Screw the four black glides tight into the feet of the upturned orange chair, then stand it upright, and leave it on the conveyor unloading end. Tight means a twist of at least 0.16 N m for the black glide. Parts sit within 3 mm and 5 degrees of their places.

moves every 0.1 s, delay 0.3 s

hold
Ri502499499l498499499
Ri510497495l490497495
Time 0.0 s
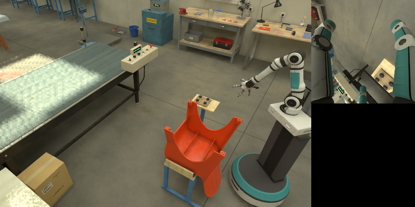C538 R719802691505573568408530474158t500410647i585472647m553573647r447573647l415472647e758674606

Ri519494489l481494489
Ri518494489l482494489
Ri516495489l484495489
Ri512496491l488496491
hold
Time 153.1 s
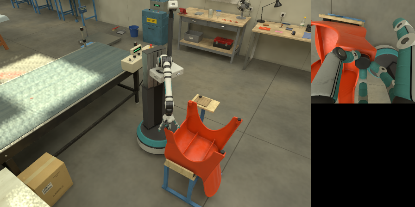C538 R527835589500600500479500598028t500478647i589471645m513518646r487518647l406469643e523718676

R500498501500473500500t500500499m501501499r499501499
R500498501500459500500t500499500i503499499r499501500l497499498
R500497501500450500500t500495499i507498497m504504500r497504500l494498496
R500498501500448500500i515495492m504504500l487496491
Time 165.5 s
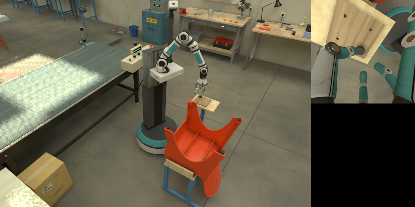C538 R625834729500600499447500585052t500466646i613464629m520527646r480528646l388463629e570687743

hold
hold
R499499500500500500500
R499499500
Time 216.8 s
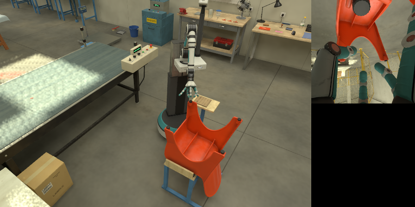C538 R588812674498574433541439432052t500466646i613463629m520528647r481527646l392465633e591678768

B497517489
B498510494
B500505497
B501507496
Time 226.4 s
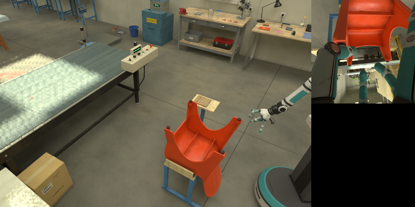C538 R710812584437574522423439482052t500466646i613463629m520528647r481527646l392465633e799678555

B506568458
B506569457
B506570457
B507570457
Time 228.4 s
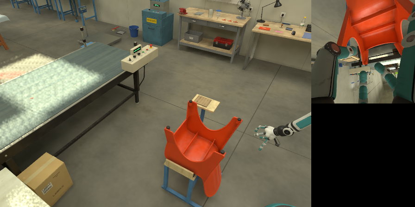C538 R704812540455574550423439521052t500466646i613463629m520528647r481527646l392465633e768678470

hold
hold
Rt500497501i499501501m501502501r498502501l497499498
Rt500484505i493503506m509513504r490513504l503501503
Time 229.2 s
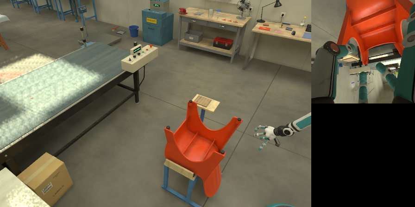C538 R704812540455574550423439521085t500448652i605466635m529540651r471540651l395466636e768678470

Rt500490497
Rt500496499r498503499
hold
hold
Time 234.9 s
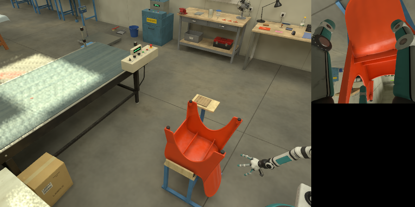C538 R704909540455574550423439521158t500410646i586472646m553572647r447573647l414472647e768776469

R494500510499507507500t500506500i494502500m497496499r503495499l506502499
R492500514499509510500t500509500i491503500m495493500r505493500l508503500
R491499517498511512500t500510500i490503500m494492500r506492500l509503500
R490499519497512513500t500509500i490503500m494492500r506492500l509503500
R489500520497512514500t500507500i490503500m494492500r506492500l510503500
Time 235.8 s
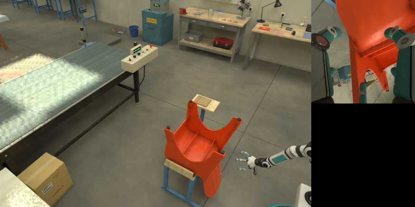C538 R697910551450565558449424541130t500426647i568477647m543559647r457559647l431478647e762781477

R492501519497511515500t500501500
R493501518496511515500t500501500
R493501518497510515500i496501500m498497500r502497500l503501500
R494501518497510515500t500510499i484505499m490487499r510487499l515505499
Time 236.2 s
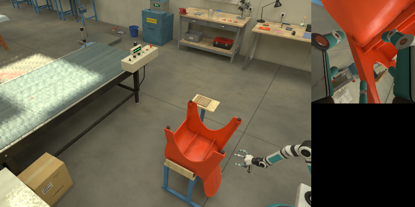C538 R694910559448557563471418550120t500432647i564480647m540555647r461555647l436479647e759785482

R494502517497510516500t500502500i500499500m500500499r500501500l500500499
R494502517497509516500t500499500i504498500m502503500r497504500l496499500
R495502516497509516500
R496501516496509516500i504499500
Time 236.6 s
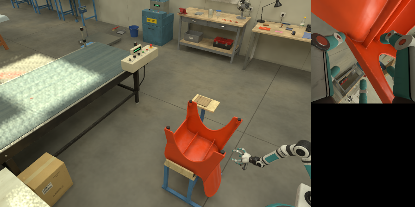C538 R690910568446548570502418557103t500438647i555482647m534547647r466547647l445482647e754792488

R496502515496508516500
R497503515497508517500
R498503515497508517500
R498502514497507517500
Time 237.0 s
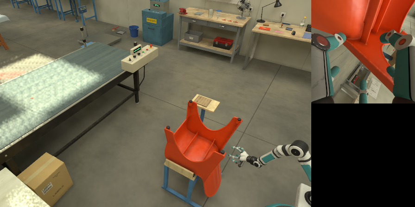C538 R688911574446540574526424560114t500435647i561480647m538552647r462553647l438480647e752796492

R498502514497507517500
R499503513497507517500
R500503513497506517500
R501503512497505517500
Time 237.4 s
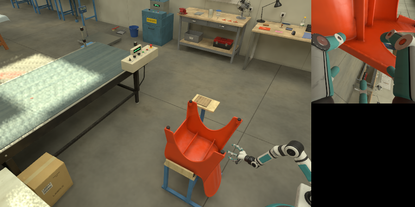C538 R686912582446529579553439559115t500434647i562480647m538552647r462553647l438480647e748804498

R501504512497505518500
R501504511497505518500
R501504510497505518500
R502504509497504518500
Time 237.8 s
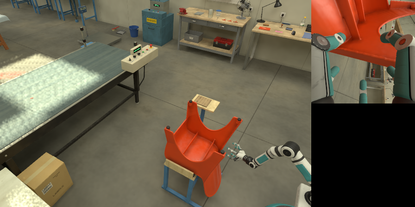C538 R686914588447519582571458556115t500434647i562480647m538552647r462553647l438480647e746811502

R503504509498504518500
R504504509498503518500
R504504508498503518500
R504504508498503518500
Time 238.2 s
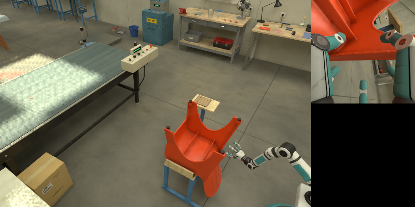C538 R686916592448510585582479553115t500434647i562480647m538552647r462553647l438480647e745817504

R501503513498502516500
R497501518498501514500
R492497521499501508500
R490495521
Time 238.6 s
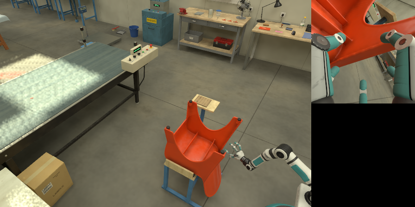C538 R687917596451500587587504549115t500434647i562480647m538552647r462553647l438480647e743825508

R493496513
R498498504
hold
hold
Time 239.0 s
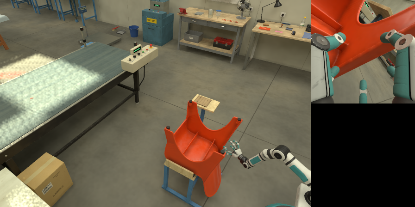C538 R684917605453495588587516547115t500434647i562480647m538552647r462553647l438480647e743831510

R494500510502500501500
R488501520504500502500
R486503525505500503500
R486502525505500503500
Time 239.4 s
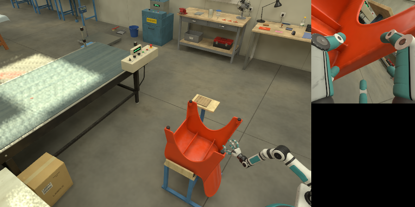C538 R684917606453495588587516547115t500434647i562480647m538552647r461553647l438480647e743831510

R485502525505500503500
R485501525504499502500
R486502525502499501500
R487501525501500501500
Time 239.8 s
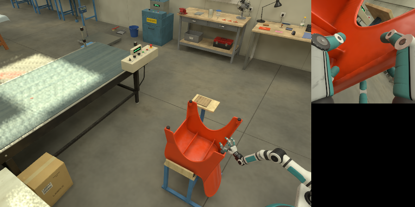C538 R676918618453485587586516549115t500434647i562480647m538552647r461553647l438480647e742846513

R489501521
R492500516
R497499509
R500499503
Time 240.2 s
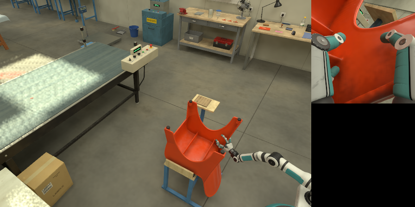C538 R670919629453483587586516549115t500434647i562480647m538552647r461553647l438480647e742860514

hold
hold
Rt500505500i497501500m498498500r502498500l503501500
Rt500506500i496501500m497496500r503496500l504501500
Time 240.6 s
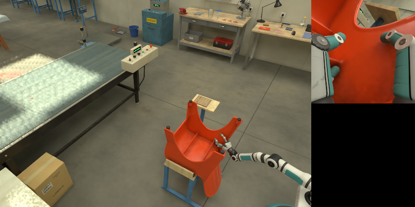C538 R669919630453484587586517549115t500434647i562480647m538552647r461553647l438480647e742862514

Rl504502500
Ri496502500m497496500r503496500l504502500
Ri496502500m497496500r503496500l504502500
Rt500501500i496502500m497496500r503496500l504502500
Rt500504500i496501500m497496500r503496500l504502500
Ri495501500m497496500r503496500l505502500
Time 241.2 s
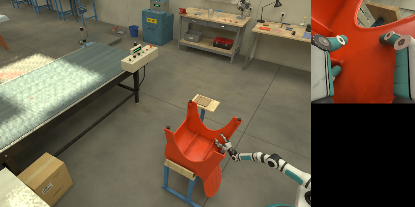C538 R669919630453484587586517549103t500440647i558481647m535548647r465549647l442481647e742862514

Rt500505500i495501500m497496500r503496500
Rt500505500i495502500m497496500r503496500l505502500
Rt500505500i495502500m497496500r503496500l500501500
Rt500505500i495502500m497496500r500499500
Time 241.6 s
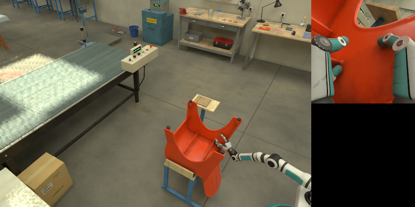C538 R669919630453484587586517549093t500444647i553483647m531543647r468544647l446482647e742862514

Rt500505500i495502500m497495500r499501500
Rt500505500i495502500m497495500
Rt500506500i495503500m500500499
Rt500506500i495503500m501502500
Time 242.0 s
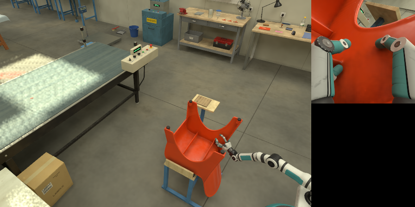C538 R669919630453484587585517549083t500450647i548484647m528539647r470541647l447482647e742862514

Rt500506500i495503500
Rt500506500i495503500m501501500
Rt500506500i494504500
Rt500506500i494504499
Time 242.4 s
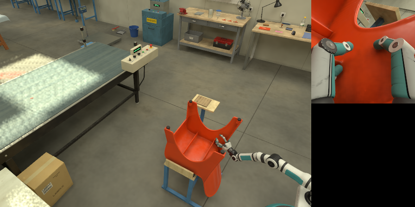C538 R669919630453484587585517549079t500457647i545484647m527538647r469542647l446482647e742862514

Rt500506500i494504499
Rt500506500i494505499
Rt500506500i494505499
Rt500506500
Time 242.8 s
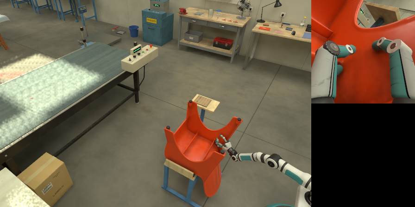C538 R669919630453483587585516549074t500465647i541484647m528539647r469542647l446482647e742862514

Rt500506500i495505500
Rt500506500i495505500
Rt500506500i494505499
Rt500506500i493506499
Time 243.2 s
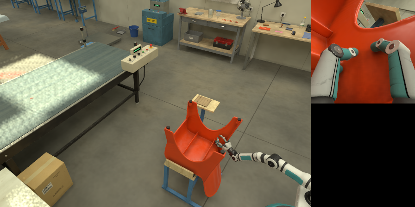C538 R669919630453483587585516550069t500472647i538484647m528539647r469542647l446482647e742862514

Rt500506500
Rt500506500i493506499
Rt500506500i493506499
Rt500506499i493507499
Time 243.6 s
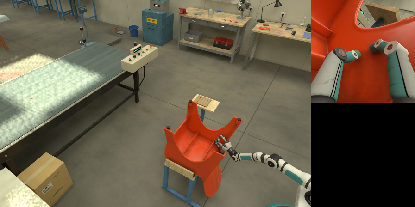C538 R669919630453483587585516550064t500480647i535484648m528539647r469542647l446482647e742862514

Rt500501499i493507499
Ri493507499
Ri492507498
Ri492508498
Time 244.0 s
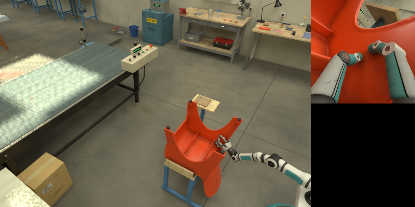C538 R669919630453483586585516550061t500485647i531485648m528539647r469542647l446482647e742862514

Ri492508498
hold
Ri492508498
hold
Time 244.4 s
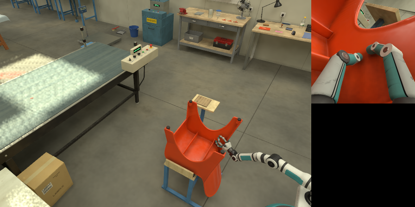C538 R669919630453483586585516550061t500485647i528485649m528539647r469542647l446482647e742862514

Ri492509498
Ri491509498
hold
Ri490509498
Ri490509497
Ri489509497
Ri489510497
hold
Ri488510497
Ri488510496
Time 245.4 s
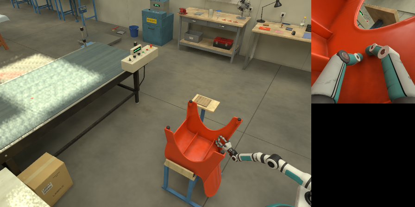C538 R669919630453481586585516550061t500485647i525486650m528539647r469542647l446482647e743863514

Ri487510496
Ri487510496
hold
Ri486511496
Ri486511496
Ri485511495
Ri484511495
Ri485512495
Ri487513498
Rt500506497i480516492m494492498r506492498l510503499
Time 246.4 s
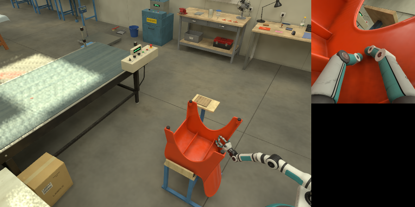C538 R669919630453481586585516550061t500485647i518486651m528539647r469542647l446482647e743863514

Rt500517489i469520475m484477491r517477492l528509493
Rt500526481i459524457m476466482r525465483l541514485
Rt500526480i457525450m479470482r521470484l535513484
Ri459523456m489481491r511484493l517510493
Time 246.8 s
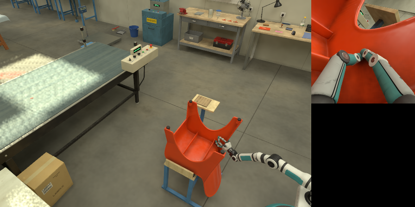C538 R669919630452482586585516550058t500486646i512485652m527538646r470541646l448483647e742862514

Rt501523482i456523449m497488498r503495501l498504503
Rt501523481i456523448m498488498l489501508
Rt502523481i456523447m498486496l488501507
R501495505499505499500t502523481m497485495r504492497l491503505
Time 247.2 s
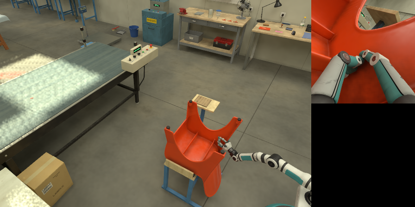C538 R669919630450482585583516553020t500491642i510487649m513519637r489519637l486491634e743863514

R501490504500505498500t502523481i455522447l501506499
R500482502502505497500t502523481i459520456m498485495r504492497l505507497
R499471501504505496500t503523481i455521446r503493498l505506497
R498459498505505495500t500520485i460522458m489485491r508486493l512509492
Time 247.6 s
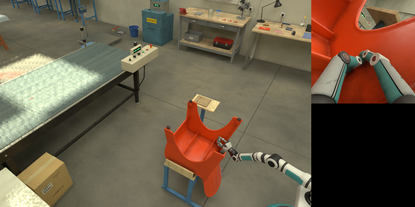C538 R669919630450482584583516553022t500492642i509487649m515519639r488521639l476488641e743862515

R496449496507506494500
R493439494510506493500i461520459l507506496
R491436491512505493500r507487494l501503500
R489435488513505493500
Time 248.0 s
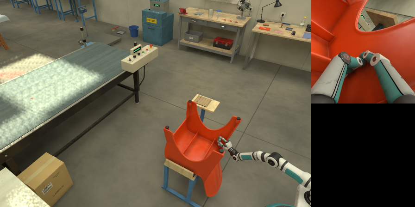C538 R668913628449481584583512554019t500495640i509490648m512520639r487521638l483492637e743853514

R489438486512505493500
R488438485512505493500
R487437484513505493500
R487437483513505493500
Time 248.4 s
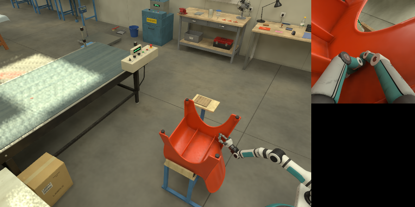C538 R664894622447473580584497554018t500495640i509490648m510520638r488520638l485492636e741839511

R487437482513505493500
R488437482513505493500
R487438481513505494500
R485437479514504494500
